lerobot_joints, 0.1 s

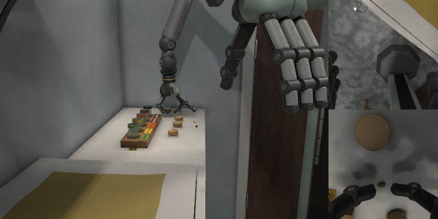R joints 37 91 -107 87 -22 5 -77, 155 -642 14, -5 1 -100, -96 27 5, 19, tips 0 -19 129, 23 101 130, 0 18 131, -23 103 129. L joints 108 47 -115 124 -74 4 -105, 432 219 290, 0 0 -100, 0 -100 0, 126, tips 0 76 145, 23 -74 147, 0 -74 147, -23 -74 147. Torso joints 853. Base. Camera 711 522 360, -40 -88 -25, -91 41 -2
{"right_j1.pos": 36.9, "right_j2.pos": 91.4, "right_j3.pos": -107.2, "right_j4.pos": 86.6, "right_j5.pos": -22.5, "right_j6.pos": 5.0, "right_j7.pos": -76.6, "right_grip.pos": 15, "right_thumb_x.pos": 0.0, "right_thumb_y.pos": -18.9, "right_thumb_z.pos": 128.8, "right_index_x.pos": 23.0, "right_index_y.pos": 101.4, "right_index_z.pos": 130.3, "right_middle_x.pos": 0.0, "right_middle_y.pos": 17.7, "right_middle_z.pos": 130.7, "right_ring_x.pos": -23.0, "right_ring_y.pos": 102.7, "right_ring_z.pos": 129.0, "left_j1.pos": 108.4, "left_j2.pos": 46.8, "left_j3.pos": -115.0, "left_j4.pos": 123.9, "left_j5.pos": -73.6, "left_j6.pos": 4.1, "left_j7.pos": -105.0, "left_grip.pos": 100, "left_thumb_x.pos": 0.0, "left_thumb_y.pos": 75.7, "left_thumb_z.pos": 144.9, "left_index_x.pos": 23.0, "left_index_y.pos": -74.1, "left_index_z.pos": 146.5, "left_middle_x.pos": 0.0, "left_middle_y.pos": -74.1, "left_middle_z.pos": 146.5, "left_ring_x.pos": -23.0, "left_ring_y.pos": -74.1, "left_ring_z.pos": 146.5, "t1.pos": 853.4, "forward.pos": 0.0, "left.pos": 0.0, "turn_left.pos": 0.0}

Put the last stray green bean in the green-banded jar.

{"right_j1.pos": 36.3, "right_j2.pos": 89.4, "right_j3.pos": -107.3, "right_j4.pos": 85.2, "right_j5.pos": -22.3, "right_j6.pos": 4.4, "right_j7.pos": -80.9, "right_grip.pos": 16, "right_thumb_x.pos": 0.0, "right_thumb_y.pos": -19.9, "right_thumb_z.pos": 129.0, "right_index_x.pos": 23.0, "right_index_y.pos": 102.7, "right_index_z.pos": 129.4, "right_middle_x.pos": 0.0, "right_middle_y.pos": 18.5, "right_middle_z.pos": 130.6, "right_ring_x.pos": -23.0, "right_ring_y.pos": 102.3, "right_ring_z.pos": 129.4, "left_j1.pos": 108.4, "left_j2.pos": 46.8, "left_j3.pos": -115.0, "left_j4.pos": 124.0, "left_j5.pos": -73.6, "left_j6.pos": 4.1, "left_j7.pos": -105.0, "left_grip.pos": 100, "left_thumb_x.pos": 0.0, "left_thumb_y.pos": 75.8, "left_thumb_z.pos": 144.9, "left_index_x.pos": 23.0, "left_index_y.pos": -74.1, "left_index_z.pos": 146.5, "left_middle_x.pos": 0.0, "left_middle_y.pos": -74.1, "left_middle_z.pos": 146.5, "left_ring_x.pos": -23.0, "left_ring_y.pos": -74.1, "left_ring_z.pos": 146.5, "t1.pos": 853.5, "forward.pos": 0.1, "left.pos": 0.0, "turn_left.pos": 0.0}
